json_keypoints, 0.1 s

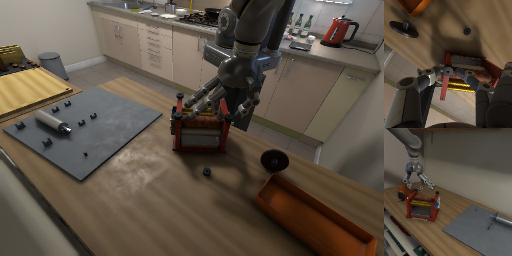R 385 379 165, 0 0 -100, 89 -45 0, 34, tips 0 -30 176, 30 125 157, 0 28 178, -30 125 156. Base. Camera 745 682 480, -45 -62 -65, -84 54 7
{"arm": {"points": [385.7, 379.2, 284.9, 361.2, 391.2, 164.9, 409.8, 366.7, 164.9], "thumb": [0.0, -30.1, 176.0], "index": [30.3, 125.1, 156.7], "middle": [0.0, 27.6, 177.8], "ring": [-30.3, 125.1, 156.4]}, "base": [0.0, 0.0, 0.000]}

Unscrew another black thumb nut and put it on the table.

{"arm": {"points": [385.3, 378.8, 284.7, 368.0, 399.8, 164.7, 402.0, 357.3, 164.7], "thumb": [0.0, -30.4, 176.1], "index": [30.3, 125.0, 156.8], "middle": [0.0, 26.9, 178.0], "ring": [-30.3, 125.5, 156.3]}}
